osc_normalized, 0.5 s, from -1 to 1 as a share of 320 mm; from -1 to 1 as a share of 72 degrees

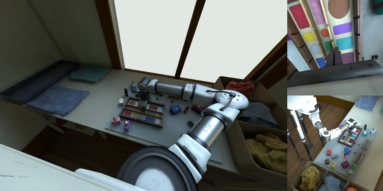R 637 121 46, -1 1 -100, 100 -2 -1, 3. Base. Camera 247 21 622, 65 18 -74, 26 -97 0

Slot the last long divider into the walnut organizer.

[-0.001, 0.000, -0.005, -0.001, -0.001, 0.000, 0.71, 0.000, 0.000, 0.000]
